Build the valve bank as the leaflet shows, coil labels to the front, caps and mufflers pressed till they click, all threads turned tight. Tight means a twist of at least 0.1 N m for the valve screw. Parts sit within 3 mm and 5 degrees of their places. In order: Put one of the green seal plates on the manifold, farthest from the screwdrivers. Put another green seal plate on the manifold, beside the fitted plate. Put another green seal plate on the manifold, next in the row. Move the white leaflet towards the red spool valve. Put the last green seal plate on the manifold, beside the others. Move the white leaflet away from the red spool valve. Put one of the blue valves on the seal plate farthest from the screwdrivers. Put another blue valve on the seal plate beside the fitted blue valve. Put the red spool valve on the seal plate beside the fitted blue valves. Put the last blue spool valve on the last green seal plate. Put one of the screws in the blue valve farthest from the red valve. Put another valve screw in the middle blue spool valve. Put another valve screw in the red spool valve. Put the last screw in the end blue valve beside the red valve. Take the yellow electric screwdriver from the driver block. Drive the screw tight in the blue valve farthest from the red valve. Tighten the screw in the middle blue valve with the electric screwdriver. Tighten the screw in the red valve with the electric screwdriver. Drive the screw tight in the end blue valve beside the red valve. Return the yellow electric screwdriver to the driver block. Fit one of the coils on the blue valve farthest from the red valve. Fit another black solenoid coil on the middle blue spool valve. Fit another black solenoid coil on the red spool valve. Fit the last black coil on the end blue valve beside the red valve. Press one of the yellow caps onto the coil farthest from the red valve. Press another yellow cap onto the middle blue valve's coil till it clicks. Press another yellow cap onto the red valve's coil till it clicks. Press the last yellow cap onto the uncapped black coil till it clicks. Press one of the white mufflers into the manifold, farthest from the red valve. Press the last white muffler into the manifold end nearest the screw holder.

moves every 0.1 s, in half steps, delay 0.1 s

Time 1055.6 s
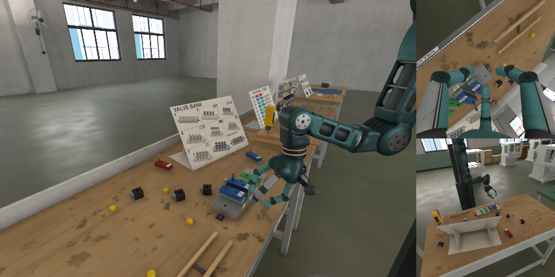C522 R536593375444582496419445519045t500468653i527515652m474515652e619549386

R521516407461564454500
R516524422475546452500
R510530445488524461500
R505520470495510478500
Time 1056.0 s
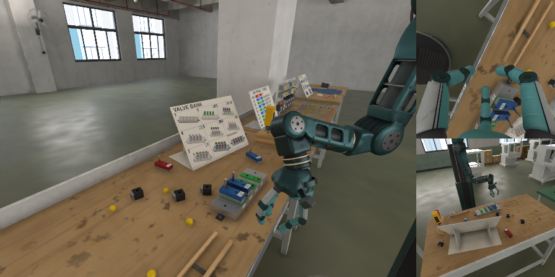C522 R541597358469595495424478561045t500468653i527515652m474515652e611547384

R503508490498502490500
hold
hold
R500498500
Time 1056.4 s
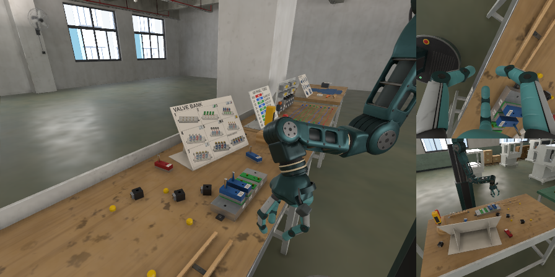C522 R542599356476597494424484563045t500468653i527515652m474515652e607546382

B505500500
R498500499 B516500500
B529500500
B540500500
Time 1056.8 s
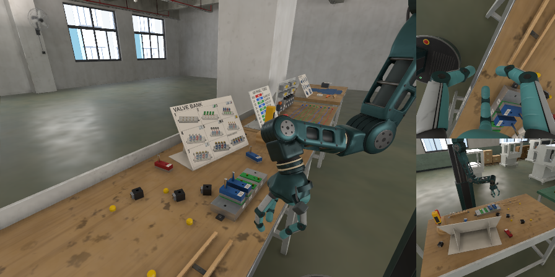C522 R539599357475597494424484563045t500468653i527515652m474515652e604546384

B549500500
B557500500
B562500500
B565500500
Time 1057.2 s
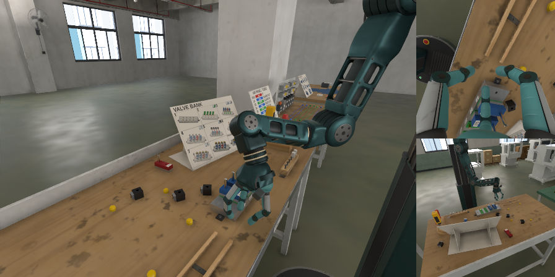C522 R519599370475597494424484563045t500468653i527515652m474515652e587546395

B564500500
B562500500
B558500500
B551500501
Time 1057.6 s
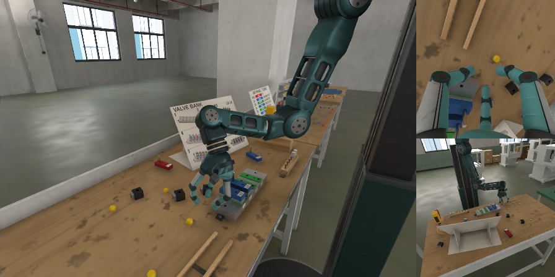C522 R496599384476597494424485563045t500468653i527515652m474515652e564546409

B541500501
B530500500
B518500500
hold
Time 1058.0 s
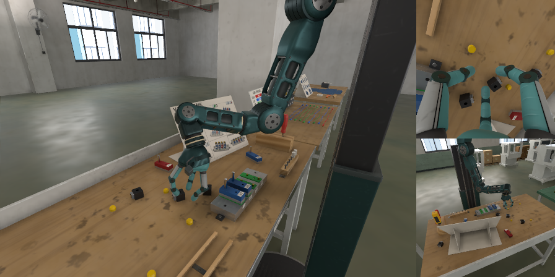C522 R482600393476597494423485563045t500468653i527515652m474515652e548546419

hold
R498482512496516499500i501501500m499501500 B500500500
R487470531493534496500t500495500i505503500m494503500
R469470558488560490500
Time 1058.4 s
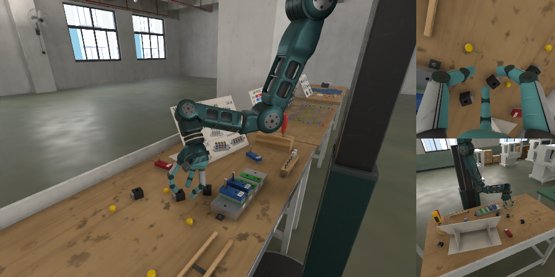C522 R481597395476597494429486569046t500468653i527516652m473516652e547546421

R458474580483584486500
R456478589483596486500
R460486587485596487500
R461490585488596487500
